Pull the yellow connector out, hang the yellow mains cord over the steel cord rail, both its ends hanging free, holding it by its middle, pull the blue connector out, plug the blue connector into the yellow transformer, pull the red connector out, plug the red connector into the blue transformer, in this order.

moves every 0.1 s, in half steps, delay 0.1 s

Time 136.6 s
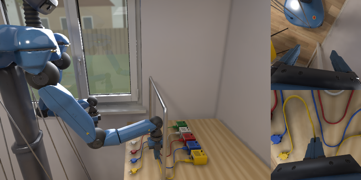C519 R529667439505600501599495510004e452612409 L424664505500600500473500596094e345612491

R482398514503496472500
R481396516504494468500
R481396516504494465500
R481396516505496466500
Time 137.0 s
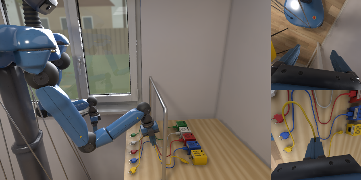C519 R524641442530595505594469513004e440617407 L423663505500600500473500596094e345612491

R481396516504496468500
R480394517504496468500
R479396522504494468500
R478396529506492469500
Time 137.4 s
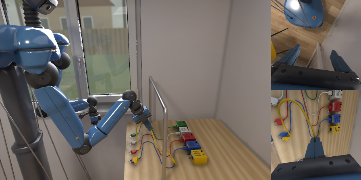C519 R519618446552585510583447515004e435618407 L423663505500600500473500596094e345612491

R479398534506492472500
R477400540506492475500
R477404548506490475500
R476406552507488478500
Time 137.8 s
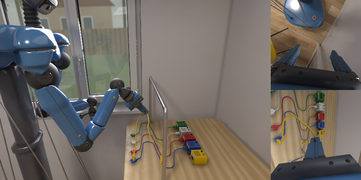C519 R514599453566573517572432516004e436617411 L423663505500600500473500596094e345612491

R475408556507486480500
R476412562509486482500
R475414566508484483500
R473414565508484483500
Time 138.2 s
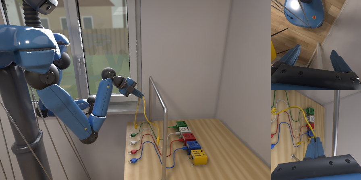C519 R508577468574560530557420519004e441612424 L423663505500600500473500596094e345612491

R472414567508484483500
R472414567508486483500
R472414567508484483500
R473414565508484483500
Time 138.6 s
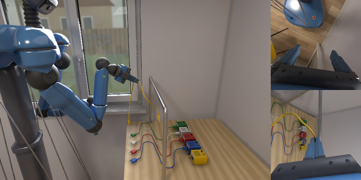C519 R503560481577550540546414520004e443607434 L423664505500600500473500596094e345612491

R475412564508484483500
R477408560506484485500
R479406557505484486500
R482406554507486488500
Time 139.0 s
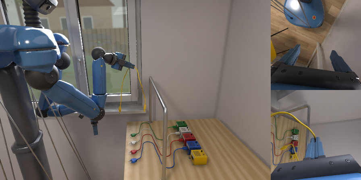C519 R497538496576538553532408521004e445594452 L423663505500600500473500596094e345612491

R485404549507486490500
R489400547506484492500
R493398542504484491500
R497398538505484494500
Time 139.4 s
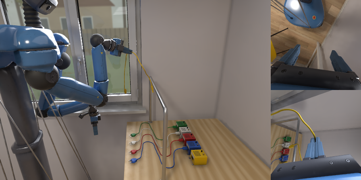C519 R495519506573532561524405520004e448582461 L423664505500600500473500596094e345612491

R498398536505486494500
R502402534504486495500
R506404535502486497500
R519414534501486498500
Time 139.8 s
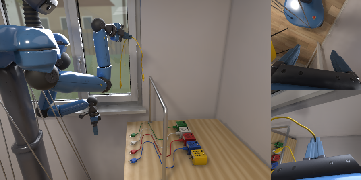C519 R495497514567528569519404520004e453563470 L423664505500600500473500596094e345612491

R529426535500488500500
R547450531498492503500
R560472527495494506500
R565490524492496507500
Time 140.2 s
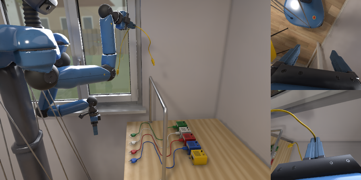C519 R502483521561530574519405524004e461546471 L423663505500600500473500596094e345612491

R565498517492498507500
R560500510495500506500
R552500507496500505500
R545500504496500502500
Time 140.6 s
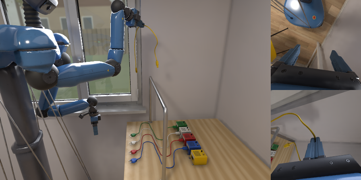C519 R516483525558537573523407529004e469539467 L424664505500600500473500596094e345612491

R543500500496500502500
R537500501496500502500
R533500500
R518498499499500502500
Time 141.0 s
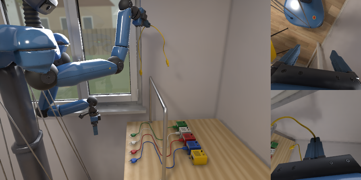C519 R525483526557540571525409532004e473534463 L423663505500600500473500596094e345612491

hold
hold
R497500500
hold
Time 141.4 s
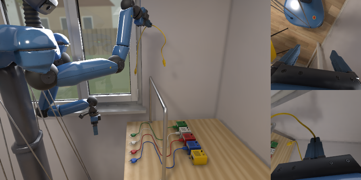C519 R527483526557541571525409532004e475533462 L423663505500600500473500596094e345612491

hold
hold
hold
hold
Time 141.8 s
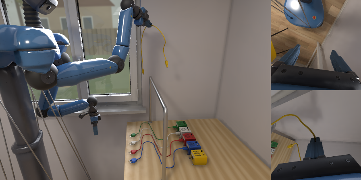C519 R527483526557541571525409532004e475533463 L423664505500600500473500596094e345612491

hold
hold
hold
hold
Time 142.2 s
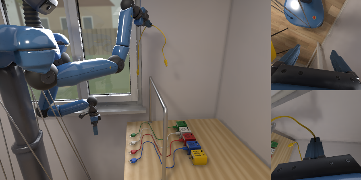C519 R527483526557541571525409532004e475533463 L423663505500600500473500596094e345612491

hold
hold
hold
hold
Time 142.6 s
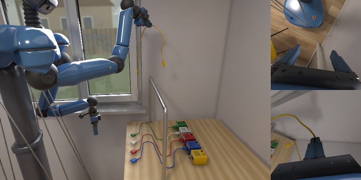C519 R527483526557541571525409532004e475533463 L423664505500600500473500596094e345612491

hold
hold
hold
hold
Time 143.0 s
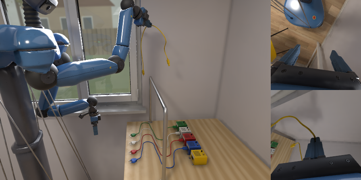C519 R527483526557541571525409532004e475533463 L423664505500600500473500596094e345612491

hold
hold
hold
hold
